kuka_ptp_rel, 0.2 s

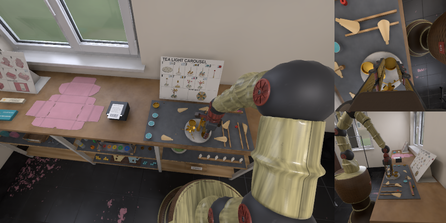R joints 5 1 40 110 0 28 100, 450 -32 61, 1 0 -100, -97 26 -1, 34. Torso joints 185. Base. Camera 45 193 866, 57 1 -82, 2 -100 0

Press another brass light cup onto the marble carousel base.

PTP_REL {A1 -0.07, A2 0.48, A3 0.27, A4 -0.24, A5 -0.02, A6 -0.45, A7 0.09}
GRIP(34.1)
